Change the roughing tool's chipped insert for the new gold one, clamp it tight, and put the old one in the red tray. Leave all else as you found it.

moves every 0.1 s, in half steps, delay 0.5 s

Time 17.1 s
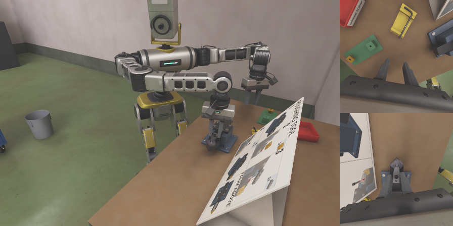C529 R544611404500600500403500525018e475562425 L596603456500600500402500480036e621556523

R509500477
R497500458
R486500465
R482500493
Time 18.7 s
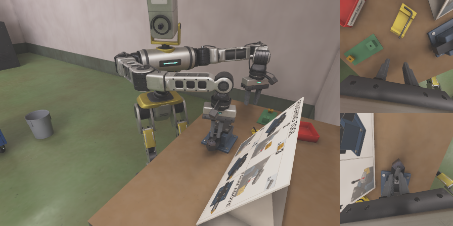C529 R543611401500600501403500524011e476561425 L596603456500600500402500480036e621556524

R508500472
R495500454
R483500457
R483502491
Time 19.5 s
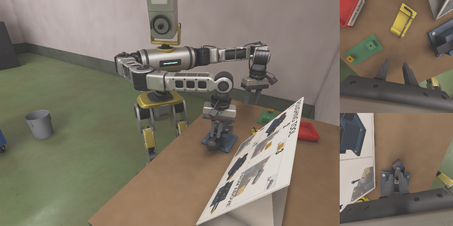C529 R543611401500600501403500524011e476561425 L596603456500600500402500480036e621556524

R508500474
R495502454
R483502455
R483500489
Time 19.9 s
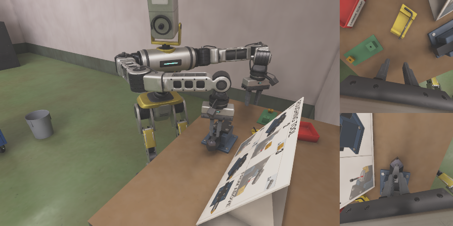C529 R545611407501600500403501524011e474562424 L597603456500600500402500480036e622556524

R490500525
R505498546
R519500547
R519500517
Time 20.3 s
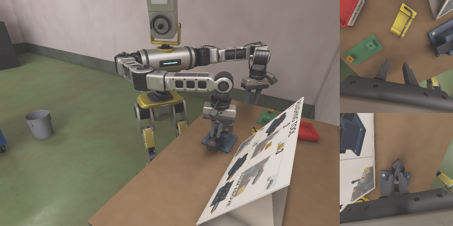C529 R543611401500600501403500524011e476561425 L596603456500600500402500480036e621556524

R510500473
R495500454
R486500467
R482500497
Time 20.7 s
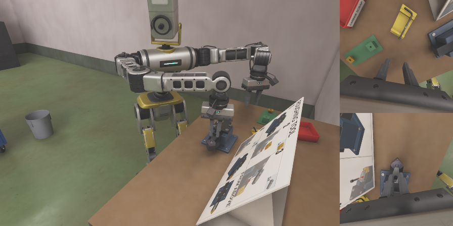C529 R545611407501600500403501524011e474561424 L597603456500600500402500480036e622556523

R490500527
R505500544
R516500539
R518500507
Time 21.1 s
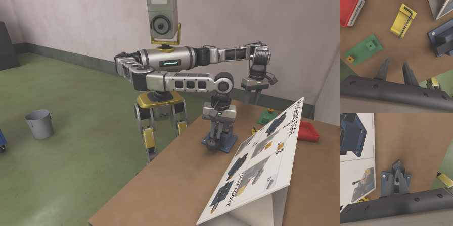C529 R544611401500600501403500524011e476561425 L596603456500600500402500480036e621556524

R508500472
R495500454
R486500467
R482500495498500498514
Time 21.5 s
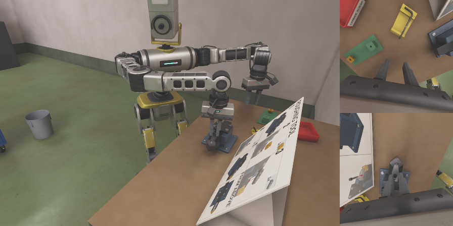C529 R545611407501600500403501524011e474561424 L597603456500600500402500480036e622556524

R493500514
R511500521500500500500
R513500515
hold
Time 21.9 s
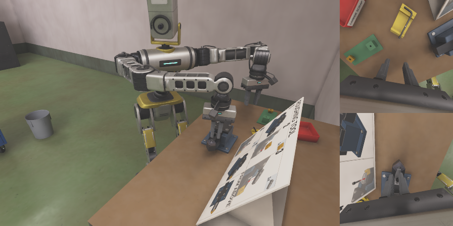C529 R543611401500600501403500524011e476561425 L596603456500600500402500480036e621556524

R500500500
hold
hold
hold
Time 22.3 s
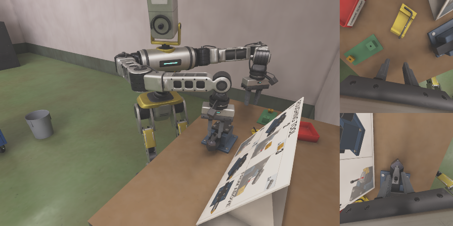C529 R544611404500600500403500524027e475561424 L597603456500600500402500480036e621556524

R500500500500500500485
hold
hold
hold
R498500502
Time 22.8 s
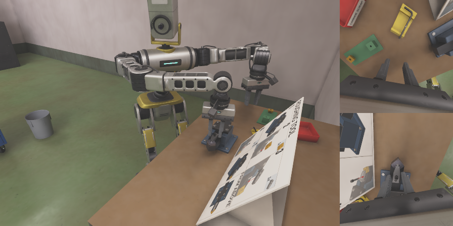C529 R544611404500600500403500524027e475561425 L597603456500600500402500480036e621556524

R495500514
R497500522
R507500514
R514500497
R510500475
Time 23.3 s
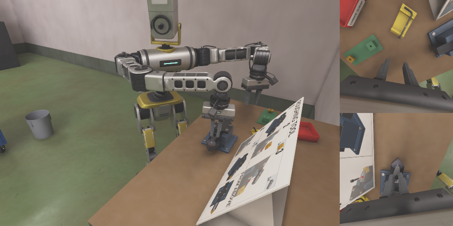C529 R544611404500600500403500524012e475561424 L597603456500600500402500480036e621556524

R496500460
R488500471
R482500497
R490500525
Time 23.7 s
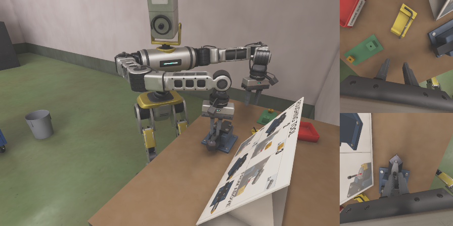C529 R545611407500600500403500524012e476561425 L597603456500600500402500480036e621556524

R503500542
R512500531
R518500503
R510500473
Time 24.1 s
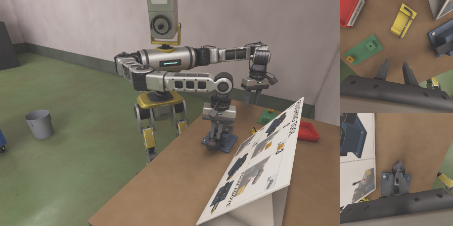C529 R543611402500600500403500524012e474561424 L597603456500600500402500480036e621556524

R495500456
R486500467
R482500495
R490500527
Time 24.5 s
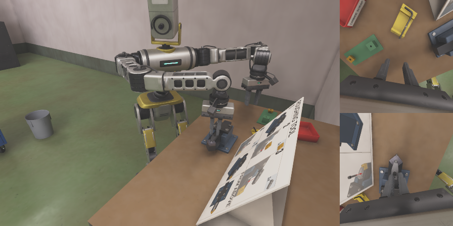C529 R545611407501600500403501524012e476561425 L596603456500600500402500480036e621556524

R505500544
R514500535
R518500505
R510500473
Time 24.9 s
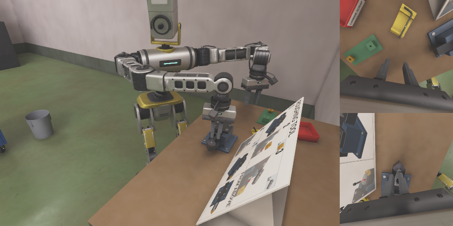C529 R543611401500600500403500524012e474561424 L597603456500600500402500480036e621556524

R495500456
R486500467
R482500493500500498514
R493500514
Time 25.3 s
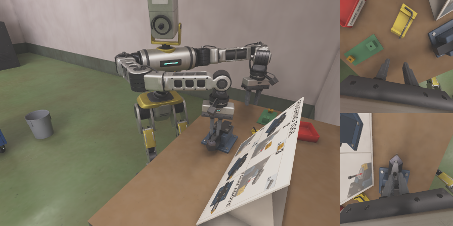C529 R545611407501600500403501524012e476561425 L597603456500600500402500480036e621556524

R511500521
R513500515
hold
hold
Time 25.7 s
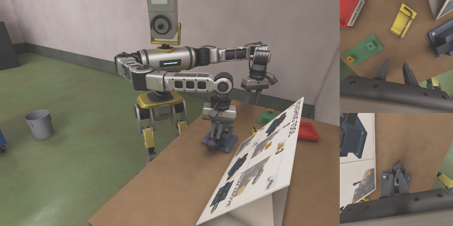C529 R543611401500600500403500524016e474561424 L597603456500600500402500480036e621556524

R500500500
hold
R500500500500510500500
R500500500500526500500
